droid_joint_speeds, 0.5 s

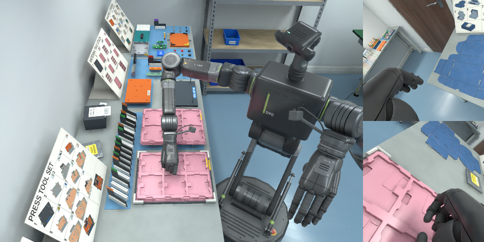R joints 98 79 -120 113 83 -30 0, 416 -321 51, -1 3 -100, 82 57 0, 7, tips 17 31 105, 18 64 106, 6 44 71, -10 40 63, -21 39 57. L joints 109 18 -52 57 56 -104 28, 607 165 487, 0 0 -100, -100 0 0, 96, tips 15 12 123, 21 -106 124, 4 -106 125, -13 -107 122, -28 -104 102. Torso joints 292. Base. Camera 1109 106 1095, -64 -37 -67, -53 85 4

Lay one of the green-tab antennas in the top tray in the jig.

[0.05, 0.04, 0.06, 0.04, 0.06, -0.11, -0.02, 0.87, 0.000, -0.005, 0.002, -0.001, 0.005, 0.003, 0.000, 0.000, 0.004, 0.000, 0.000, 0.003, 0.000, 0.000, 0.004, 0.00, 0.00, 0.00, 0.00, 0.00, 0.00, 0.00, 0.00, 0.000, 0.000, 0.000, 0.000, 0.000, 0.000, 0.000, 0.000, 0.000, 0.000, 0.000, 0.000, 0.000, 0.000, 0.000, 0.000, 0.000, 0.000, 0.000]
